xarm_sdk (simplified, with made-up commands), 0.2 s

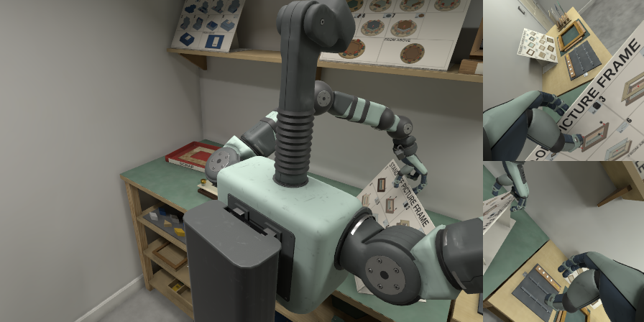R 480 -319 1225, 0 0 -100, 100 9 0, 41, tips 12 13 105, 20 66 105, 5 66 105, -8 34 55. L 578 -50 1126, -13 17 -98, -60 77 21, 45, tips 12 -10 104, 20 -68 106, 5 -68 105, -9 -34 56. Base. Camera -354 -323 1617, 59 68 -43, 75 -66 -1
right.set_servo_cartesian([480.4, -319.2, 1224.9, 179.7, 0.1, 95.4])
right.set_gripper_position(434)
right.move_thumb(12.3, 12.6, 104.7)
right.move_index(19.9, 66.3, 105.3)
right.move_middle(5.1, 66.4, 105.2)
right.move_ring(-8.2, 33.9, 55.5)
left.set_servo_cartesian([578.3, -50.4, 1125.7, 167.9, 0.1, -142.3])
left.set_gripper_position(474)
left.move_thumb(12.1, -10.5, 104.4)
left.move_index(20.1, -68.0, 105.6)
left.move_middle(5.3, -68.0, 105.0)
left.move_ring(-8.8, -33.7, 55.7)
base.move(0.0, 0.0, 0.0)

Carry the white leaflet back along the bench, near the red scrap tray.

right.set_servo_cartesian([480.5, -319.5, 1224.8, 179.7, 0.1, 95.4])
right.set_gripper_position(436)
right.move_thumb(12.4, 12.4, 104.7)
right.move_index(19.8, 66.3, 105.3)
right.move_middle(5.0, 66.2, 105.2)
right.move_ring(-8.2, 33.8, 55.6)
left.set_servo_cartesian([575.8, -47.7, 1109.9, 167.9, 0.0, -142.3])
left.set_gripper_position(475)
left.move_thumb(12.2, -10.2, 104.4)
left.move_index(20.1, -67.7, 105.6)
left.move_middle(5.2, -67.6, 105.0)
left.move_ring(-8.8, -33.7, 55.8)
base.move(0.0, -0.1, 0.0)
